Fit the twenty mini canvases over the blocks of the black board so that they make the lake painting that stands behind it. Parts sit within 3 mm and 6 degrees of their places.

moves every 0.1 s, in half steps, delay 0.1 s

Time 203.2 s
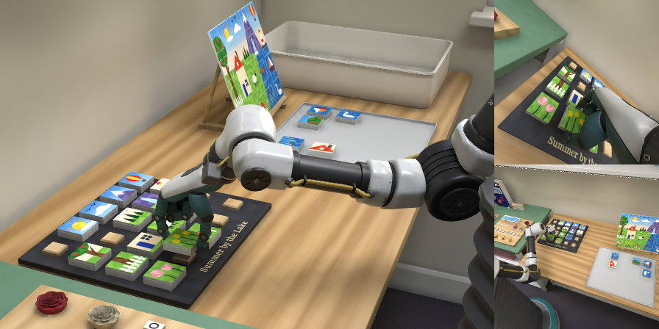C525 R476658522500600500407500538029t515516624i515577626m507545563r490543556l478542551e578623510

Ri500491499
Rt501508499i500492499
hold
Rt500507499i500493499m500500501r500500501l501500501
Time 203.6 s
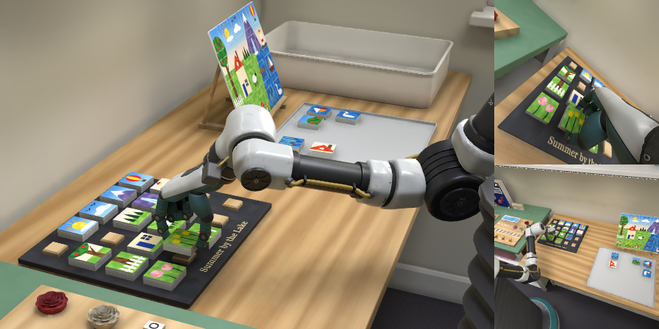C525 R476658522500600500407500538030t516516624i515577626m507545563r490543556l478542551e578623510

R502498500i501493499
Rm500500502
Rr500500501l500499501
Rt501509499i501492499
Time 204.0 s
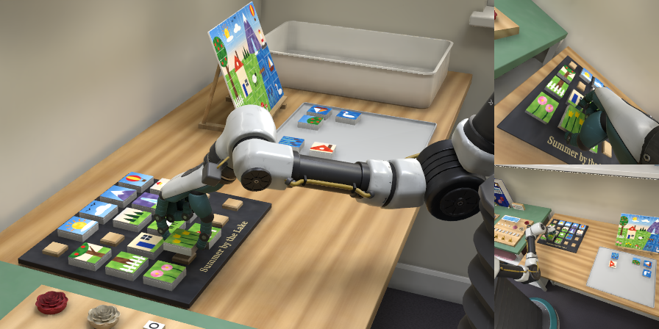C525 R476658522500600500407500538030t515516624i515577625m507545564r490543557l478542552e578623510

Rt501510499i501490499m500500499r500500499
R503498497t501511499l500501499
R503506497m500500498
R501514496t500510499
R500522498t500509499i500491499
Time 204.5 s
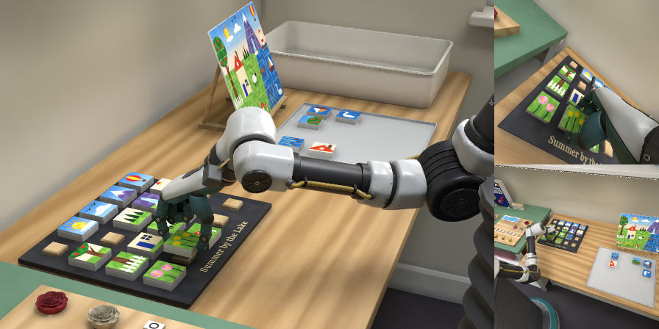C525 R476659522500600500407500538029t516517624i515577626m507545563r490543557l478542552e578623510

R502522499t500506499i500493499
R502518499t500502500i500498500
R500510498t500499500i500501500
Rt500497500i500503500
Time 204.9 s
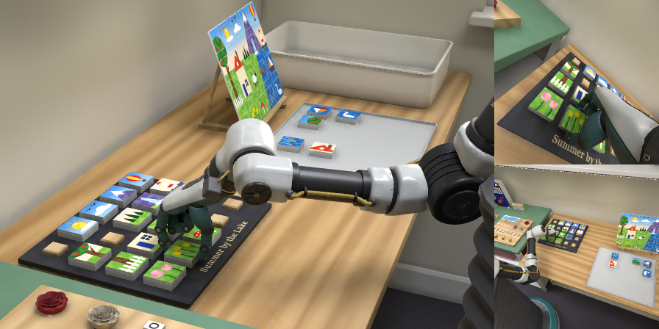C525 R476664522500600500407500538030t515516624i515577626m507545563r490543557l478542551e579624509

hold
hold
Ri501501500m500499504r500498502l500499501
Rm500500506r500499504
R502492499m500499507r500499504l501498504
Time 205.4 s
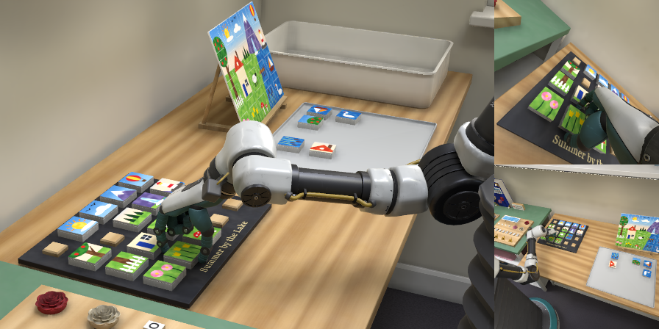C525 R476664522500600500407500538034t515513624i515580626m507544564r490542557l478542552e579624509

R502482499m500500506l501499502
R502470499r500500502l501498503
R500462498m500500503r500500502l501498503
R504460509500504500500t500499500i500501500
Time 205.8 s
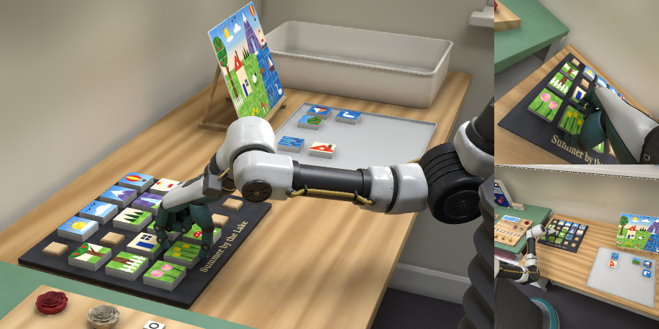C525 R476661522500600500407500538034t515513624i516580626m507544572r490541561l478540555e579624509

R512464528500514500500m500500502r500500502l500500502
R524474555500528500500r500500502
R537486583500540500500r500500502l500501501
R547494604500548500500r500500502l500500501
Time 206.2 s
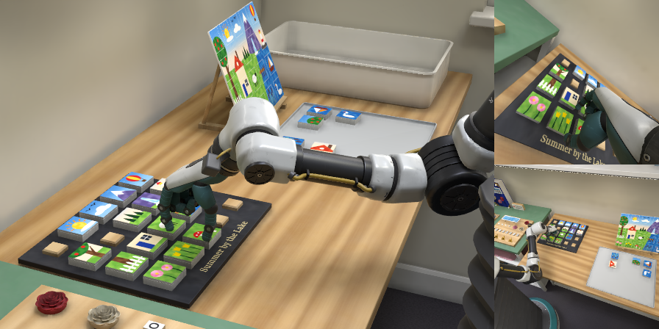C525 R478655528500600500411500546035t515512624i516581626m507544574r490541564l479538558e580622514

R555496619500554500500l500500501
R560496624502558500500r500499501l500500501
R564496625502556500500
R567496623500554500500
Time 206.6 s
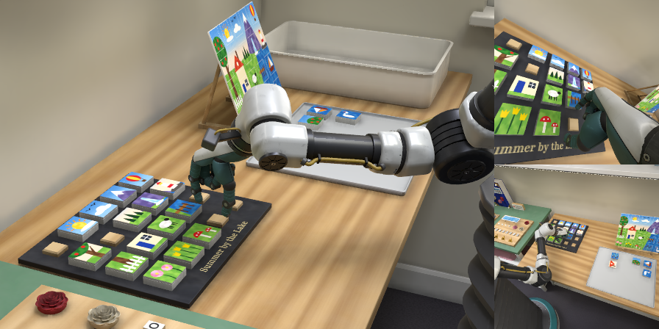C525 R488654551499600500434499575035t515512624i516581626m507544574r490541566l478538559e586616530

R567496621500552500500
R569496622500550498500
R571496620500548498500
R576494619500546500500
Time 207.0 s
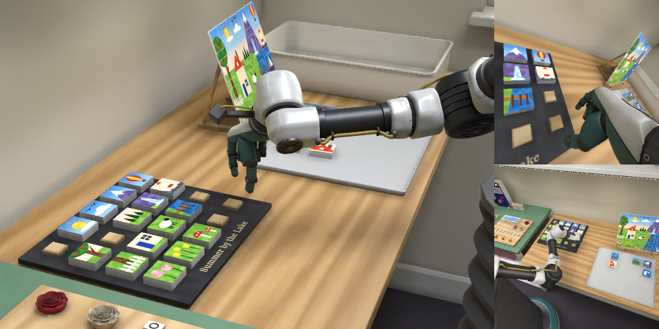C525 R501655577499600500465500594035t515512624i516581626m507544574r490540566l478539559e592603547

R579496616500542500500
R581496615502540500500
R582494613502538500500
R584494611500536498500
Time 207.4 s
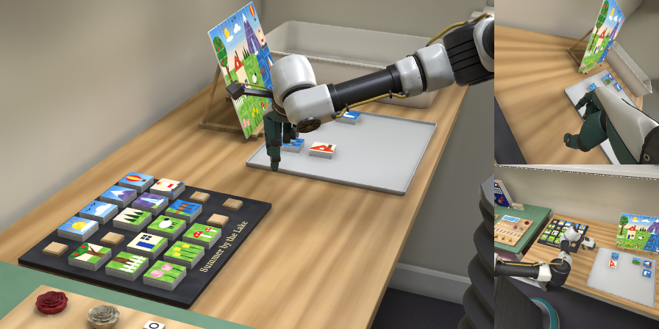C525 R517655601499600500495500600035t515512624i516581626m507544574r490540566l478539559e597585560

R588494612500536498500
R588500604500532500500
R582506594500526500500
R568512574500520500500
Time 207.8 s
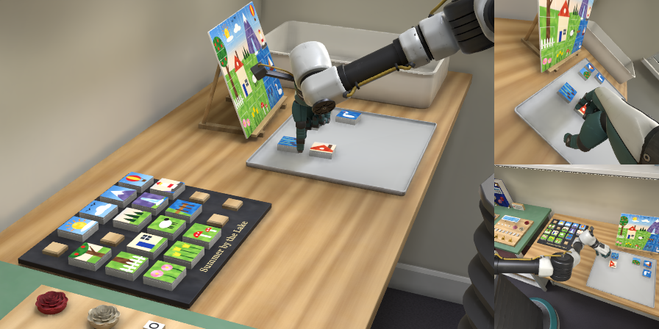C525 R533655625499600500520500598035t515512624i516581626m507544574r490540566l478539559e597574565

R553520552500514498500
R533518527502508499500
R517512508
R506502499
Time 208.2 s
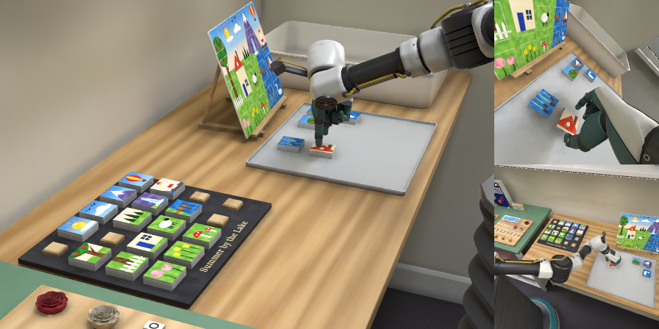C525 R544659638500600499531501595035t515512624i516581626m507544574r490540566l478539559e595582561

hold
hold
hold
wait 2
R500492492
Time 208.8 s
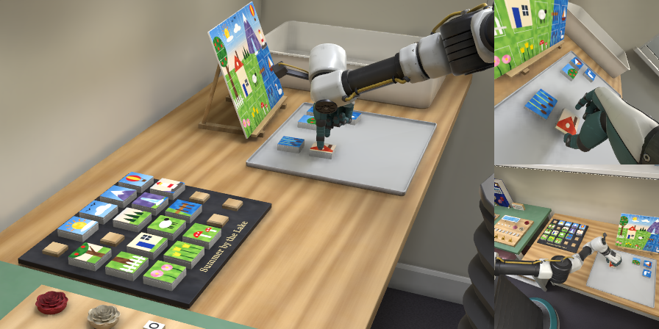C525 R545660638500600500531500595035t515512624i516581626m507544574r490540566l478539559e595584561

hold
hold
hold
R503502497500502500500
